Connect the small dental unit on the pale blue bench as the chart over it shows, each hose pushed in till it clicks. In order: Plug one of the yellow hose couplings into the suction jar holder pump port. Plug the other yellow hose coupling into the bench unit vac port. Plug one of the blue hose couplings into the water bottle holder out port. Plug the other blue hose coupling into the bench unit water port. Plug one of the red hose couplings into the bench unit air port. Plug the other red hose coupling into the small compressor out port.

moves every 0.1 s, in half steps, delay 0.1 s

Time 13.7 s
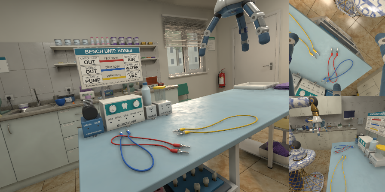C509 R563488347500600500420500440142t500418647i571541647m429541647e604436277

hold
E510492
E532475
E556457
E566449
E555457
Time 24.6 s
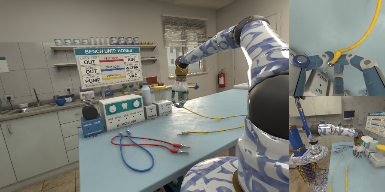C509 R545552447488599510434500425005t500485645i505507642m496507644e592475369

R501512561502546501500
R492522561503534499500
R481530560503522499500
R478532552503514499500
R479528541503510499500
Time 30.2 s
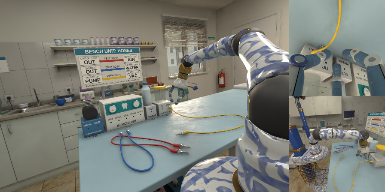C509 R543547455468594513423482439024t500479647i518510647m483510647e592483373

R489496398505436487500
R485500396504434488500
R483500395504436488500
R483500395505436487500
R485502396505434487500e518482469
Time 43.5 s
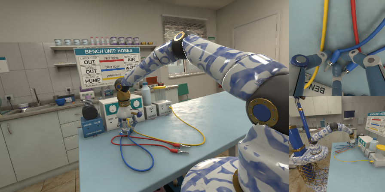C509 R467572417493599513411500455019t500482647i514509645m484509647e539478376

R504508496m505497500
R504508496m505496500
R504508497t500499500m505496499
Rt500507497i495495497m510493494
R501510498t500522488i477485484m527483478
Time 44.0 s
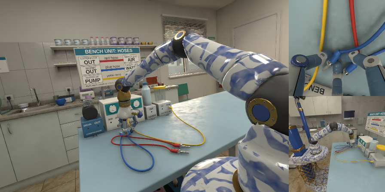C509 R468572416493599513411500455016t500482646i513509645m489508648e540477375

Rt500534477i464477466m538476459
R501506498t500537473i465477462m535476457
R501494498i468478464
R499478497i468478465m534476459
R498460499t500535474m534476459
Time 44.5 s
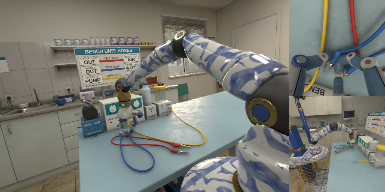C509 R468572416494599513411500455005t500485645i506507642m497506643e540477375

R500450500
R500454500
R500466500
R500482500
hold
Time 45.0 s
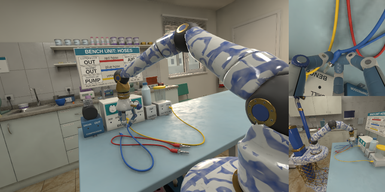C509 R468561416493599513411500455005t500485645i506507642m497507643e541473372

hold
hold
R512480506
R529460514
R554452530e544482498
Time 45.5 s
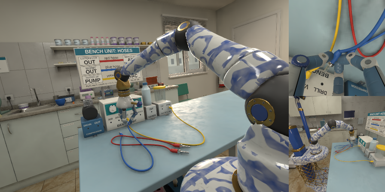C509 R470558417494599513411500455005t500485645i506507642m497507643e542471372

R578460541e559484498
R595482552502498501500e565490499
R601500553e566496502
R603508554e563502503
R602510556e558508505
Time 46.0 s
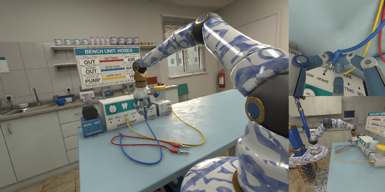C509 R493552429493599514411500454005t500485645i506507642m497507643e557468371

R596514558502500501500e553514506
R582518559e541522512
R547526562
R510532561
R486534554503500499500
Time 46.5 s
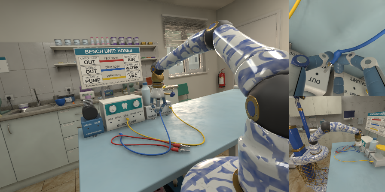C509 R512557445492599514411499454005t500485645i506507642m497507643e569473375

R482528540
R486516522
hold
hold
hold
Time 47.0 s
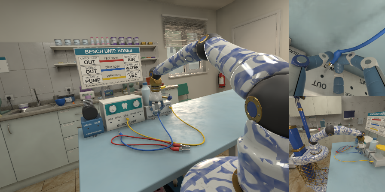C509 R510562453492599515411500454005t500485645i506507642m497507643e563482380

hold
hold
R499498502
hold
R497498501
hold
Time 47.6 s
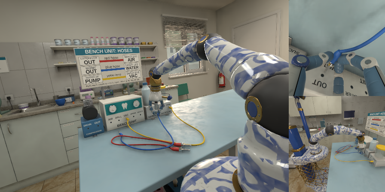C509 R510562453492598515411500454005t500485645i506507642m497507643e563482380

hold
hold
hold
hold
hold
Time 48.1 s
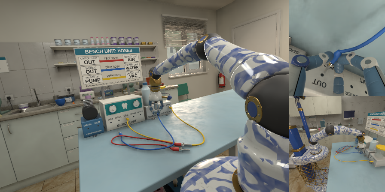C509 R509562453492598515411500454005t500485645i506507642m497507643e563482380

hold
hold
hold
R495500509
R490500520
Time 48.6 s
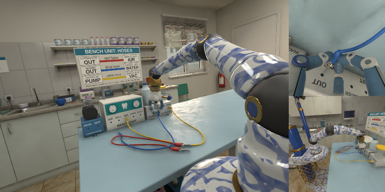C509 R509562453492598515411500454005t500485645i506507642m497507643e563482380

R489498521501498503500
R491498518504500504500
R494498512512500506500
R495498509518500509500
R498496508521500511500
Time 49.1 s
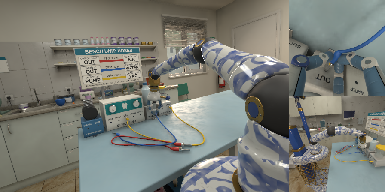C509 R507562458489598519411499454005t500485645i506507642m497507643e561484381

R496496507521500511500
R492496512
R489496517
R492498516
hold
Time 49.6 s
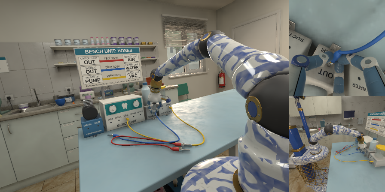C509 R506562460484594531411500454005t500485645i507507642m498507643e565480379

hold
hold
R496498503t500519489i481487485m520485482
R500498500t500499500i499500500m501500500
R500498500499498506500i501500500m500501500
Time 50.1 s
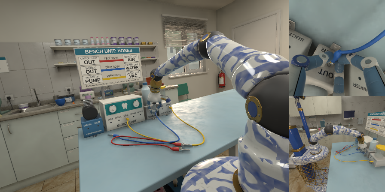C509 R506562460484594531411500454005t500485645i507507642m498507643e565480379

R503500499496498512500t500499500i501500500m499501500
R512500486491500518500t500499499e547512499
R522500471488500523500
R525498463486498529500
R521496463485498526500t500501500m501500499
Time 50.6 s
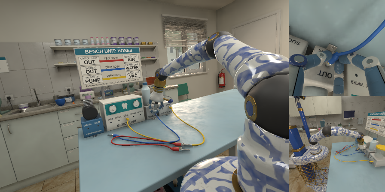C509 R508561457472592526412486454010t500481645i508508643m495508645e574481379

R505498471489498517500t500500501i505500502m495502500
R488500480t500500502i509500504m491502501
R487500491t500499502i511501505m491502502
R491500500t500499501i511502504m493501502
R493500510i509502503
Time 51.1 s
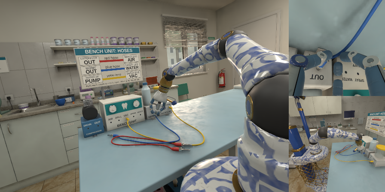C509 R508560450460590519415472455018t500481646i514508645m487510645e582483377

R492500516t500499500i507502502
R492500516
R492500516m499500500
R490498520t500497501i501501500
R489498521
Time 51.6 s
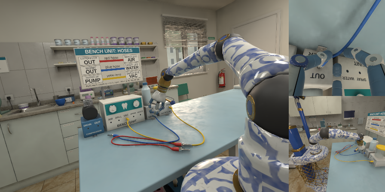C509 R506560453460590518415472455024t500482646i521511648m484510647e580485379

R487500525t500496502i500499500
R487502525t500496502i499499500
R492500516t500496502
Ri498499499
hold
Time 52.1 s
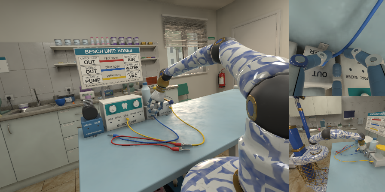C509 R505560456460590518415472455025t500481646i520511648m483510647e577487381

Rt500495502i497498499
hold
R495500511t500495503
R501500498i497498499
R509496487t500495503
R511478483t500495502i498498499
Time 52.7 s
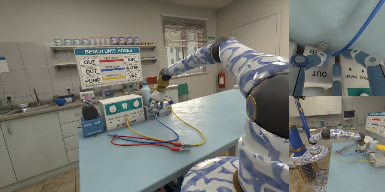C509 R505560455460590519415472455024t500480647i518510647m483510647e577486380

R510456476500498496500i500500499
R515440452497492487500t500502498i501501500
R512436428497484480500t500504498
R466454425499474479500e476456477
R414476432501464480500e443482502
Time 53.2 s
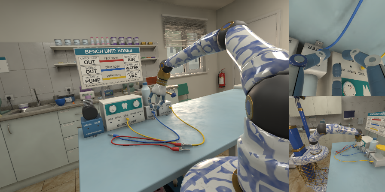C509 R508549445466593517416478450025t500478647i517510646m483510647e580474372

R381492442501460480500e418500517
R375496446502462483500
R376498448503462486500
R376500448503464486500
R374502448503464486500
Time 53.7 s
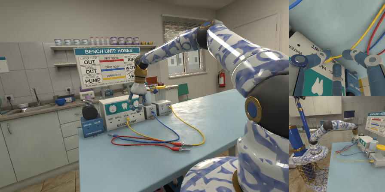C509 R480545428478597509436492424024t500480647i517510646m483510647e559473375

R378506449502464487500
R394528458503468490500e401546501
R418552467504474493500
R449560481502484496500
R476552490500492500500
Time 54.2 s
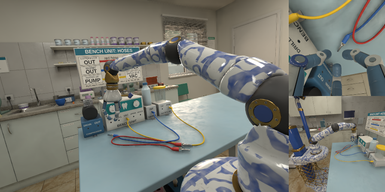C509 R451552416487599505461500408024t500480647i517510646m483510647e531483376

R493530496
hold
R500500500
hold
R500502500
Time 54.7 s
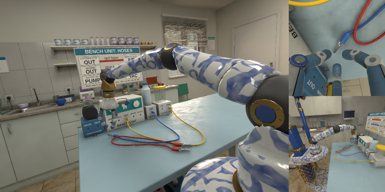C509 R447559415487599505465500407024t500480647i517510646m483510647e528487376

R504518496502502501500
R507536490
R507544490500502500500
R505544491500502500500
R505540494
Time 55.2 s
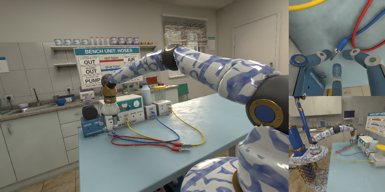C509 R448566413487599505463500407024t500480647i517510646m483510647e530487377

R506532496
R506518496
R509506496
R513506496i503501502
R518506496t500503500i502500502m502498500e520496505
